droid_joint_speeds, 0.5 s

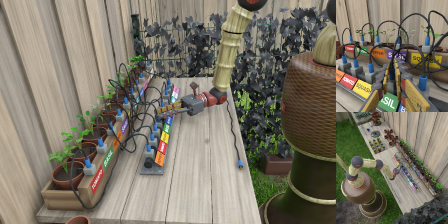R joints 9 34 81 53 139 79 7, 698 77 80, 85 52 -5, 52 -85 1, 12. Torso joints 312. Base. Camera 524 1026 579, 13 -88 -45, -99 -11 -7

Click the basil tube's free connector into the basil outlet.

[0.00, 0.00, 0.00, 0.00, 0.00, 0.00, -0.01, 0.79, 0.000, 0.000, 0.000, 0.000]
